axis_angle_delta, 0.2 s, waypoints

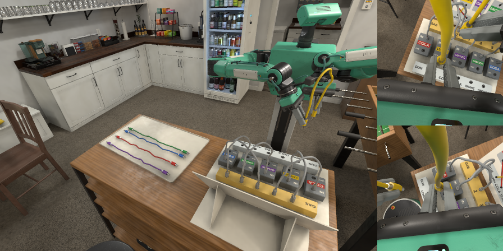R 643 79 336, 12 60 -79, 98 -20 0, 14. L 556 113 340, 61 11 -79, 17 -99 0, 14. Base. Camera 1401 25 775, -69 -44 -57, -50 86 -5

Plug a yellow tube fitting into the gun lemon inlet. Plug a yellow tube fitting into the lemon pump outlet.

right position: -0.1 0.2 -1.2; gripper: 0.0
left position: -0.2 0.1 -1.2; gripper: 0.0
base: 0.0 0.0 0.0
